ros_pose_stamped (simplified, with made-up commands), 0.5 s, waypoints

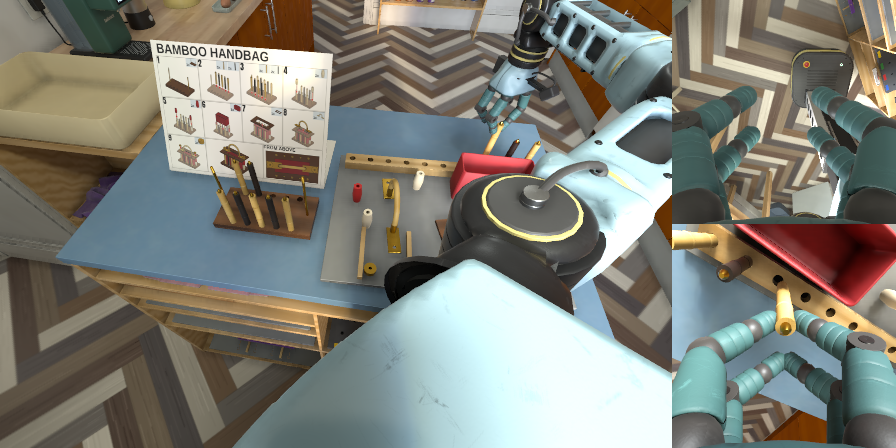R 191 -729 159, 0 -1 -100, 45 90 0, 7, tips 19 -10 130, 19 12 131, -19 5 128, -19 -5 128. L 342 278 370, 0 0 -100, 0 -100 0, 40, tips 19 28 131, 19 -28 131, -19 -28 131, -19 28 131. Base. Head -51 54. Camera 97 -58 569, 37 -45 -81, -77 -63 0
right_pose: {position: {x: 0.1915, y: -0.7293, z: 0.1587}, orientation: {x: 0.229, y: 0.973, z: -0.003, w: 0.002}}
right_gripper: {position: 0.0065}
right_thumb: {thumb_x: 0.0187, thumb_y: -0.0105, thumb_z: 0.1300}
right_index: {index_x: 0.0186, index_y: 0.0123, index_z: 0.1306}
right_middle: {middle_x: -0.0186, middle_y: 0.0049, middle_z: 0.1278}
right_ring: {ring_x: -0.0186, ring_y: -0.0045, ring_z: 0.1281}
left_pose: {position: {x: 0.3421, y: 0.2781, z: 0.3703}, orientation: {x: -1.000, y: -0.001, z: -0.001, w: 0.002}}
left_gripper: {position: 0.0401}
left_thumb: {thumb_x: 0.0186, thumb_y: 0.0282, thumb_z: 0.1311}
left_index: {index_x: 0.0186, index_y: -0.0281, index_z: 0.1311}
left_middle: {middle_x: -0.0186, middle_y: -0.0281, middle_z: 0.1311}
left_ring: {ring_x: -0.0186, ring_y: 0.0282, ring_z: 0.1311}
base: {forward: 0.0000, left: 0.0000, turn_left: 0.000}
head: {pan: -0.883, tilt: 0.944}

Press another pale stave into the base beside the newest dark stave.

right_pose: {position: {x: 0.3165, y: -0.6305, z: 0.1680}, orientation: {x: 0.229, y: 0.973, z: 0.000, w: -0.002}}
right_gripper: {position: 0.0000}
right_thumb: {thumb_x: 0.0187, thumb_y: 0.0167, thumb_z: 0.1135}
right_index: {index_x: 0.0186, index_y: -0.0287, index_z: 0.0986}
right_middle: {middle_x: -0.0186, middle_y: -0.0270, middle_z: 0.1021}
right_ring: {ring_x: -0.0186, ring_y: 0.0274, ring_z: 0.1011}
left_pose: {position: {x: 0.3431, y: 0.2783, z: 0.3700}, orientation: {x: -1.000, y: -0.001, z: 0.000, w: 0.001}}
left_gripper: {position: 0.0402}
left_thumb: {thumb_x: 0.0186, thumb_y: 0.0276, thumb_z: 0.1313}
left_index: {index_x: 0.0186, index_y: -0.0276, index_z: 0.1316}
left_middle: {middle_x: -0.0186, middle_y: -0.0276, middle_z: 0.1316}
left_ring: {ring_x: -0.0186, ring_y: 0.0276, ring_z: 0.1315}
base: {forward: 0.0001, left: 0.0000, turn_left: 0.000}
